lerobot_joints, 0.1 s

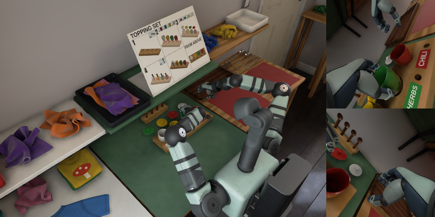R joints 152 57 43 107 54 3 -44, 550 -322 118, 20 0 -98, 98 0 20, 44, tips 12 11 105, 18 68 105, 3 68 105, -11 69 102. L joints 128 -5 70 89 49 12 -16, 522 -153 73, 23 -12 -97, -86 44 -26, 57, tips 12 -5 105, 18 -75 106, 4 -75 105, -10 -71 102. Torso joints 504. Base. Camera -198 677 1165, 54 -49 -69, -68 -74 -1
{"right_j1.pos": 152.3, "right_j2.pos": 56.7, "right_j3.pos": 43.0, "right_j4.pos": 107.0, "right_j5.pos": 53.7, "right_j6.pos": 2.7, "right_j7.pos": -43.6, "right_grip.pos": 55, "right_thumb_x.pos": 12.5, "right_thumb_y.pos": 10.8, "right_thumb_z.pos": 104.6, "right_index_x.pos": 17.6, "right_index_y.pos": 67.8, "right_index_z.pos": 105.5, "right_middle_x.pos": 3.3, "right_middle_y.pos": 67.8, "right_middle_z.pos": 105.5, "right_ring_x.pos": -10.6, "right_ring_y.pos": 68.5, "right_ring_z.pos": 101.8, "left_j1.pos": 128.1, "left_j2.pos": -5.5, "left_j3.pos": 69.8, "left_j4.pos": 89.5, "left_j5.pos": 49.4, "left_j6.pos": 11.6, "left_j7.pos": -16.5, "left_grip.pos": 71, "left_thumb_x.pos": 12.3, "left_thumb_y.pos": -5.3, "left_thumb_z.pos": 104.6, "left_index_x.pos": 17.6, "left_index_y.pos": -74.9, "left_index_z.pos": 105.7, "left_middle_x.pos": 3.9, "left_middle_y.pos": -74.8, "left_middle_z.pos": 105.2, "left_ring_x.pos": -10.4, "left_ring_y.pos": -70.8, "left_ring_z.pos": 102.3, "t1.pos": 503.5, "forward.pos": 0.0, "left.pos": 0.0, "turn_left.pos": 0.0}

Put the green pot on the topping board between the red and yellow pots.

{"right_j1.pos": 152.3, "right_j2.pos": 56.7, "right_j3.pos": 43.0, "right_j4.pos": 107.0, "right_j5.pos": 53.7, "right_j6.pos": 2.7, "right_j7.pos": -43.6, "right_grip.pos": 55, "right_thumb_x.pos": 12.5, "right_thumb_y.pos": 10.8, "right_thumb_z.pos": 104.3, "right_index_x.pos": 17.6, "right_index_y.pos": 68.0, "right_index_z.pos": 105.5, "right_middle_x.pos": 3.3, "right_middle_y.pos": 67.3, "right_middle_z.pos": 105.4, "right_ring_x.pos": -10.7, "right_ring_y.pos": 68.3, "right_ring_z.pos": 101.8, "left_j1.pos": 127.8, "left_j2.pos": -5.6, "left_j3.pos": 69.5, "left_j4.pos": 89.7, "left_j5.pos": 49.2, "left_j6.pos": 12.1, "left_j7.pos": -16.4, "left_grip.pos": 53, "left_thumb_x.pos": 12.7, "left_thumb_y.pos": -25.3, "left_thumb_z.pos": 102.6, "left_index_x.pos": 16.8, "left_index_y.pos": -63.7, "left_index_z.pos": 105.8, "left_middle_x.pos": 4.7, "left_middle_y.pos": -66.7, "left_middle_z.pos": 104.2, "left_ring_x.pos": -10.4, "left_ring_y.pos": -71.0, "left_ring_z.pos": 102.1, "t1.pos": 503.6, "forward.pos": -0.1, "left.pos": 0.2, "turn_left.pos": 0.0}
